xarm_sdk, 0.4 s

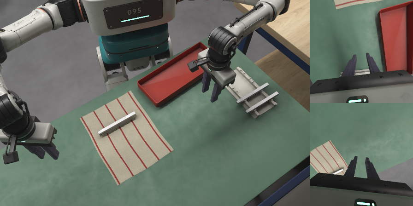R 542 -358 995, 0 0 -100, -31 -95 0, 32. L 437 190 942, 0 -1 -100, -95 -31 0, 38. Camera 922 -88 1763, -52 9 -85, 24 97 -5
right.set_servo_cartesian([541.8, -357.6, 995.5, -179.8, 0.1, -18.1])
right.set_gripper_position(212)
left.set_servo_cartesian([436.9, 190.5, 941.8, 179.8, -0.6, -71.9])
left.set_gripper_position(254)

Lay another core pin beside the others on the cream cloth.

right.set_servo_cartesian([541.8, -357.6, 996.0, -179.9, 0.1, -18.1])
left.set_servo_cartesian([440.4, 309.0, 941.0, 179.8, -0.2, -71.9])
